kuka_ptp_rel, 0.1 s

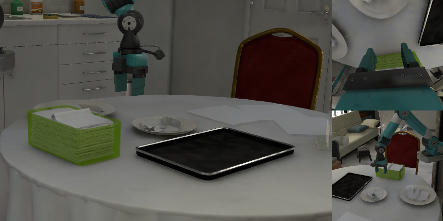R joints 2 37 113 0 29 -49, 656 -118 894, 1 0 -100, 72 -69 0, 61. Torso joints 678. Camera 768 -1665 1193, 0 97 -22, 100 1 4

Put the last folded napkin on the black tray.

PTP_REL {A1 2.70, A2 -1.28, A3 3.12, A4 -0.02, A5 -1.84, A6 -2.69}
GRIP(58.3)
